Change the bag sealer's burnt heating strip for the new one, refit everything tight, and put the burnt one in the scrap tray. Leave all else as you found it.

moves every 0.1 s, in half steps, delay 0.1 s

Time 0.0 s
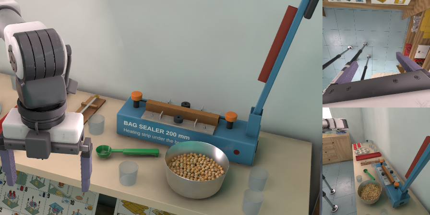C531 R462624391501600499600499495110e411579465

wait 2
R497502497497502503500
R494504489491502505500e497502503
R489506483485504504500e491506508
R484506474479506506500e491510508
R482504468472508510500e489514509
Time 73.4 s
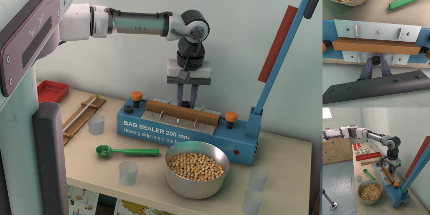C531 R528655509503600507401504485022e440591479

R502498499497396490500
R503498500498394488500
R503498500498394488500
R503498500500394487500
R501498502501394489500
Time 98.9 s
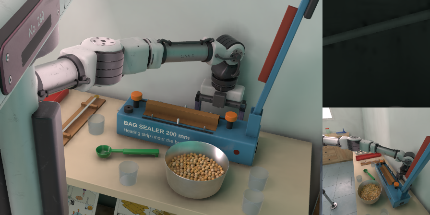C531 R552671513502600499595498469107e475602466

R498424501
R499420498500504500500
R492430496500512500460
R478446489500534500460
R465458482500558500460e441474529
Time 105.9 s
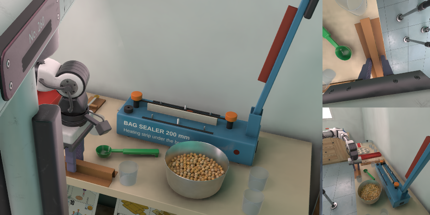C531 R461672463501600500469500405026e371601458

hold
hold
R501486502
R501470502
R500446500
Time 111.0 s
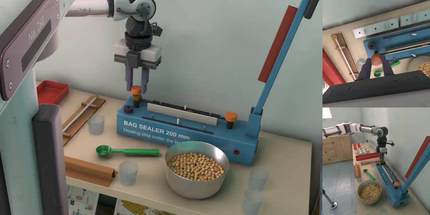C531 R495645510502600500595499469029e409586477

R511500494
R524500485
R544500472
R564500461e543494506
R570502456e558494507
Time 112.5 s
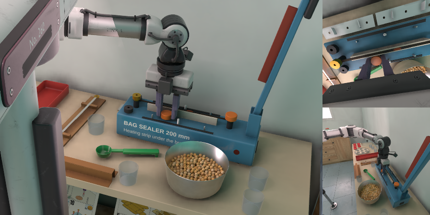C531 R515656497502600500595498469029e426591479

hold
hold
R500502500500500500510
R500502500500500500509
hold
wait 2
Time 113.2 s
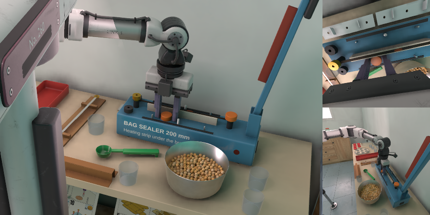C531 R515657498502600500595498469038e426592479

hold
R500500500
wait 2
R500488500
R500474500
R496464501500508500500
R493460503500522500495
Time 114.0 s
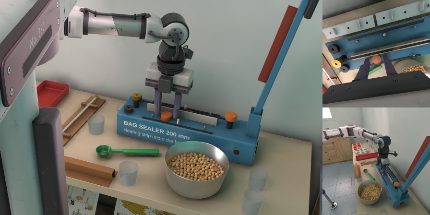C531 R515653498502600500594498466038e425590479

R486462509500550500500e492480499
R482470512500576500500e486484499
R479480515500590500500e480492498
R476486515501594502500e480496498
R476488515501596502500e480500498
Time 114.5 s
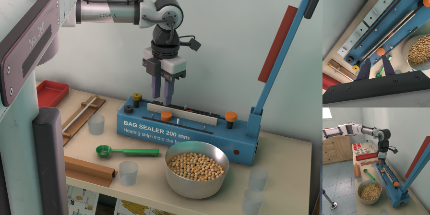C531 R510645501502600500551499414033e421587479

R476488515500596500500e480498498
R476488515500596500500
R477488516500596500500
R477490516500596500500e486500499
R476490515501596502500e482494497
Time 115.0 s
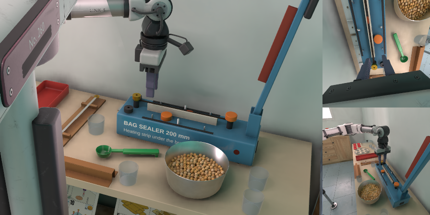C531 R504642505502600500464501407033e416587478

R476488515501596502500e482498497
R476488515500596500500e486502499
R477492516500596500500e482502497
R476498515500592500500e482502497
R480508511500576500500e489508499
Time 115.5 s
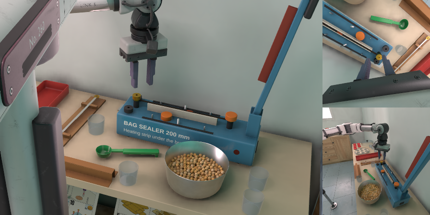C531 R497640509502600500405502470033e411587478

R486520509500556500500e492510499
R492526506500530500500e494512499
R497524503500510500500e497512500
R500516500e497510500
hold
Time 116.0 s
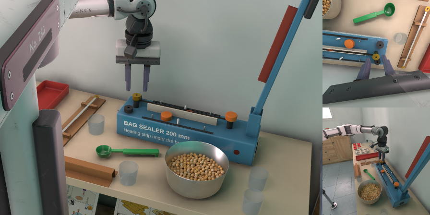C531 R495645510502600500400502496033e410591477

hold
hold
hold
R500510500501500502500
R500520500e504504502
R503524500e500504500
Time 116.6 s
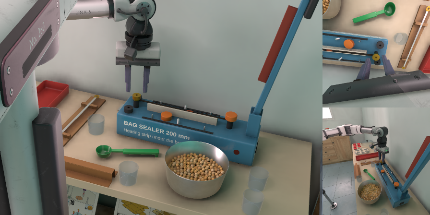C531 R495647510501600500400501496033e410591477

R500522500
R500514500
hold
R500500500
R500500500500500500467
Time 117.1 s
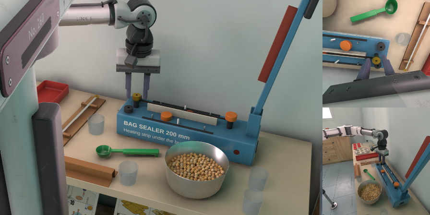C531 R495650510501600500400501496033e410592478

hold
hold
hold
R500500500
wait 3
R500500500500470500500
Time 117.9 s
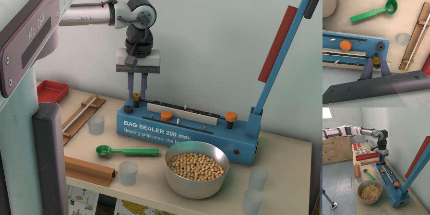C531 R495650510501600500400501496020e410592478

R500500500500438500500
R500500500500412500500e501500502
R500500500500398500500
R500500500500392500500e498496501
R500500500502390499500
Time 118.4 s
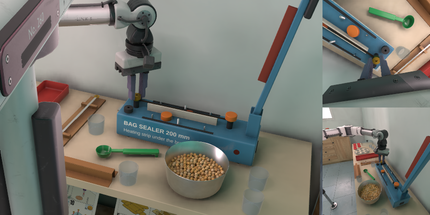C531 R495650510501600500420501440020e410593478

R500500500502388499500e498498501
R500500500500390500500
R500500500500390500500e498498501
R500500500500390500500
R500500500500390500500e498498501
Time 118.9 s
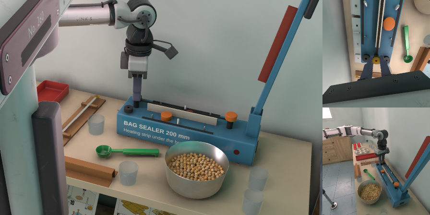C531 R495650511501600500522500402020e410592478

R500500500500390500500
R500500500502388499500e498498501
R500500500502388499500
R500500500500390500500e498498501
R500500500500390500500
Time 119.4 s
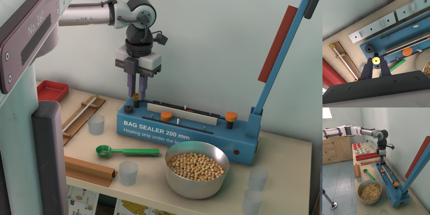C531 R495650511501600500595499470020e410592478

R500500500500390500500e501498502
R500500500500390500500
R500500500500390500500e498500501
R500500500500390500500
R500500500500390500500e498498501
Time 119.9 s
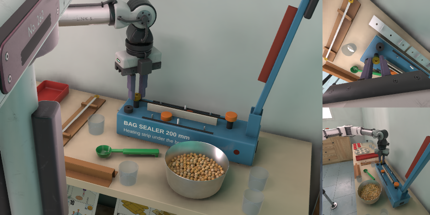C531 R495650511501600500574499567020e410593478

R500500500500392500500
R500500500500404500500e498498501
R500500500500424500500
R500500500500458500500
R500500500500486500500
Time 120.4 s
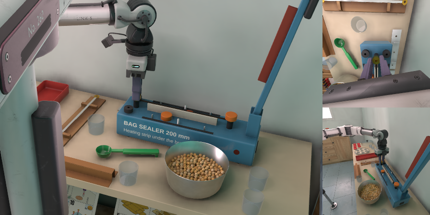C531 R495650511501600500499500600020e410592478

hold
hold
R500500500500502500510
R500500500500508500509
R500500500500530500500
R500500500500554500500e498496501
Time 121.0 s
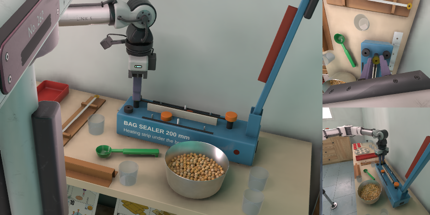C531 R495650511501600500502500600028e410593478

R500500500500580500500
R500500500500600500500e500496503
R500500500500608500500
R500500500500610500500e501500502
R500500500500610500500
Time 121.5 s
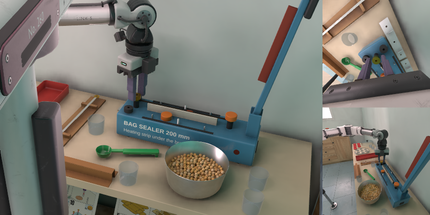C531 R495650510501600500576499565029e410592478

R500500500500610500500e501498502
R500500500500610500500
R500500500500610500500e501498502
R500500500500610500500
R500500500500612500500e501498502
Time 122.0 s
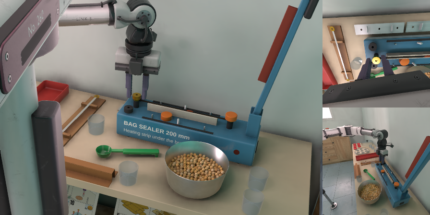C531 R495650510501600500594499467029e410592477

R500500500500612500500
R500500500501610502500e501500502
R500500500501610502500
R500500500500610500500e501498502
R500500500498610501500
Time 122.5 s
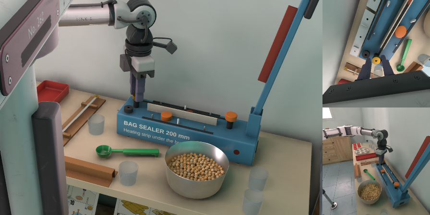C531 R495650510501600501518501402029e410592477

R500500500500610500500e500498503
R500500500500610500500
R498500501500610500500e498498501
R500500500500610500500
R500500500500610500500e501498502
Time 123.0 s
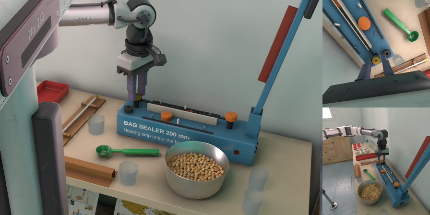C531 R495650511501600500425501434029e410592477

R500500500500610500500
R500500500500610500500e501498502
R500500500500610500500
R500500500500608500500e501500502
R500500500500590500500
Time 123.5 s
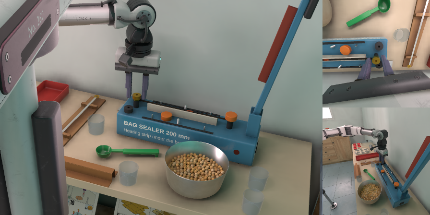C531 R495650511501600500405501532029e410592477

R500500500500568500480
R500500500500542500500
R500500500500518500500
R500500500500482500500e501492502
R500500500500448500500
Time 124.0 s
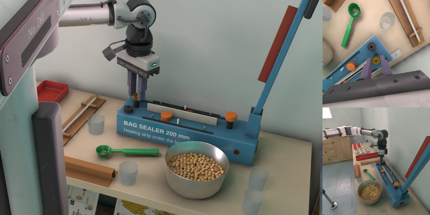C531 R495650510502600500427501568021e410592477

R500500500500418500500
R500500500500398500500e501498502
R500500500500392500500
R500500500500390500500e501498502
R500500500500390500500
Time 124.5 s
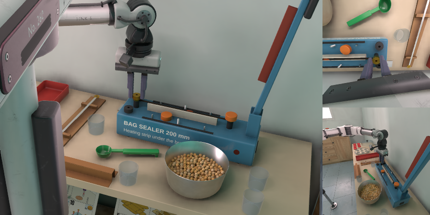C531 R495650510501600500401501490020e410592478

R500500500500390500500e501498502
R500500500500390500500
R500500500500390500500e498498501
R500500500500390500500
R500500500500390500500e498498501
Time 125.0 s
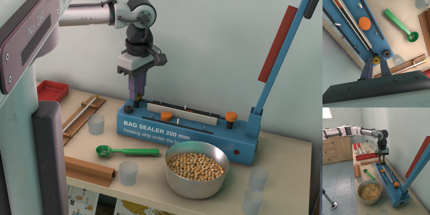C531 R495650510501600500459501409020e410592478

R500500500500388500500
R500500500500388500500e498498501
R500500500500390500500
R500500500500390500500e498498501
R500500500501390502500
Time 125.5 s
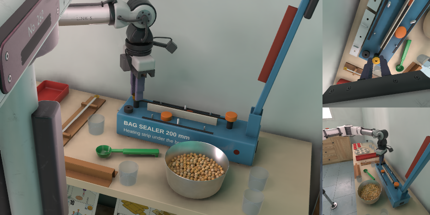C531 R495650511501600500558499418020e410592478

R500500500501390502500e498498501
R500500500502390499500
R500500500502390499500e498498501
R500500500500390500500
R500500500500388500500e501498502
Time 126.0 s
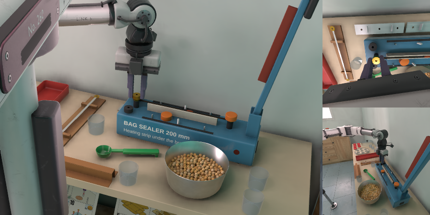C531 R495650511501600500600499509020e410592478

R500500500500388500500
R500500500500390500500e501498502
R500500500500390500500
R500500500500392500500e498498501
R500500500500408500500
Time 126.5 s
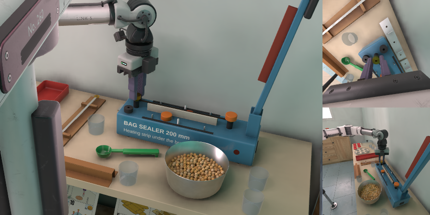C531 R495650511501600500543499590020e410592478

R500500500500430500510
R500500500500456500509
R500500500500478500500
R500500500500492500500e498494501
hold
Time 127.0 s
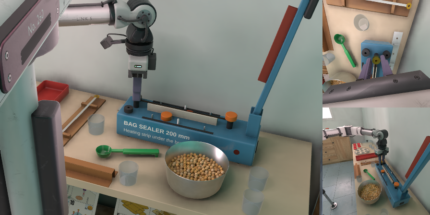C531 R495650511501600500497500600029e410592478

hold
hold
hold
hold
R500500500500526500500
R500500500500556500500
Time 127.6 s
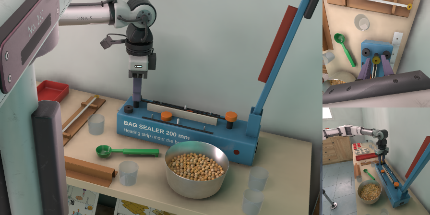C531 R495650511501600500504500600029e410592478

R500500500500582500500
R500500500500602500500e501496502
R500500500500610500500
R500498500500610500500e501496502
R500500500500610500500
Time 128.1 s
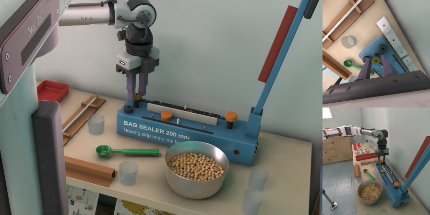C531 R495650510501600500582499557029e410592477

R500500500500610500500e501498502
R500500500500610500500
R500500500500610500500e501498502
R500500500500610500500
R500500500500610500500e501498502
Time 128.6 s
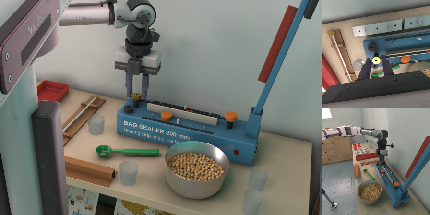C531 R495650511502600500591499458029e410592477

R500500500501610502500
R500500500501610502500e501498502
R500500500498610501500
R500500500498610501500e501498502
R500500500500610500500
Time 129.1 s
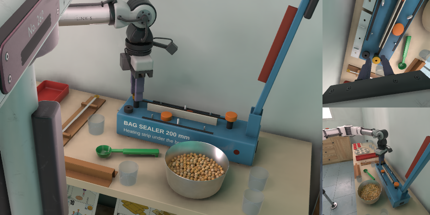C531 R495650511501600500510500400029e410592478

R500500500500610500500e498498501
R500500500500610500500
R500500500500612500500e501500502
R500500500500612500500
R500500500500610500500e501498502
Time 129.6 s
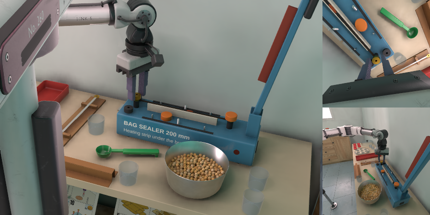C531 R495650511501600500419501442029e410593478

R500500500500610500500
R500500500500610500500e501498502
R500500500500610500500
R500500500500606500500e501498502
R500500500500590500500
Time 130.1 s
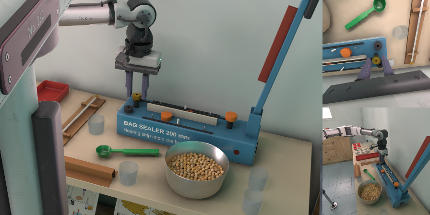C531 R495650510501600500408501540029e410592477

R500500500500570500480
R500500500500544500500
R500500500500518500500
R500500500500482500500e501494502
R500500500500448500500
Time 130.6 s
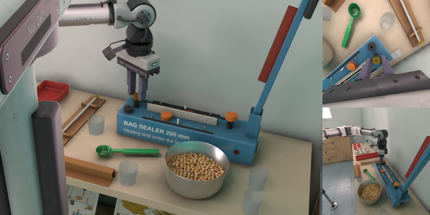C531 R495650510501600501427501568024e410593477

R500500500500420500500e501498502
R500500500500400500500
R500500500500392500500e501498502
R500500500500390500500
R500500500500388500500e501498502
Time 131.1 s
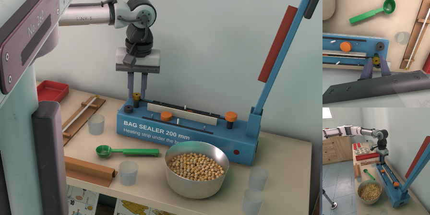C531 R495650510501600500402501480020e410592478

R500500500500388500500
R500500500500390500500e498498501
R500500500500390500500
R500500500502390499500e498498501
R500500500502390499500
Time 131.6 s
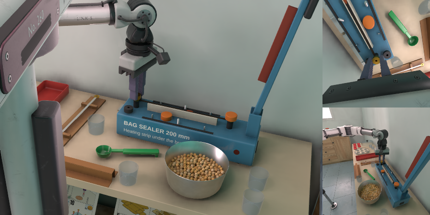C531 R495650510501600500468501405020e410592478

R500500500500390500500e498498501
R500500500500390500500
R500500500500390500500e498498501
R500500500500388500500
R500500500500388500500e498498501
